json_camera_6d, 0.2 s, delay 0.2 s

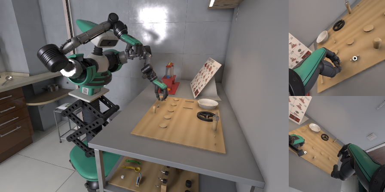R -43 -185 845, 5 94 33, 95 5 -30, 17, tips 17 24 106, 17 70 108, 6 43 74, -10 40 66, -21 39 59. L 112 19 1108, 0 94 34, -94 -11 32, 7, tips 16 -37 124, 24 -59 125, 7 -59 125, -10 -41 58, -21 -40 52. Base. Camera 447, 0 -94 -35
{"right": {"position": [-0.043, -0.185, 0.845], "rotation": [0.304, -0.329, 0.894, 0.951, 0.054, -0.303], "gripper": 0.017, "thumb": [0.017, 0.024, 0.106], "index": [0.017, 0.070, 0.108], "middle": [0.006, 0.043, 0.074], "ring": [-0.010, 0.040, 0.066], "little": [-0.021, 0.039, 0.059]}, "left": {"position": [0.112, 0.019, 1.108], "rotation": [-0.338, 0.324, -0.884, -0.941, -0.111, 0.319], "gripper": 0.007, "thumb": [0.016, -0.037, 0.124], "index": [0.024, -0.059, 0.125], "middle": [0.007, -0.059, 0.125], "ring": [-0.010, -0.041, 0.058], "little": [-0.021, -0.040, 0.052]}, "base": [0.000, 0.000, 0.000]}

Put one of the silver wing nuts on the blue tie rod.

{"right": {"position": [-0.043, -0.185, 0.845], "rotation": [0.304, -0.330, 0.894, 0.951, 0.054, -0.303], "gripper": 0.017, "thumb": [0.017, 0.024, 0.106], "index": [0.017, 0.069, 0.108], "middle": [0.006, 0.043, 0.074], "ring": [-0.010, 0.040, 0.066], "little": [-0.021, 0.039, 0.059]}, "left": {"position": [0.128, -0.060, 1.142], "rotation": [-0.217, 0.337, -0.916, -0.976, -0.071, 0.205], "gripper": 0.000, "thumb": [0.016, -0.048, 0.120], "index": [0.023, -0.054, 0.124], "middle": [0.006, -0.054, 0.122], "ring": [-0.010, -0.043, 0.056], "little": [-0.021, -0.041, 0.051]}, "base": [0.000, 0.000, 0.000]}
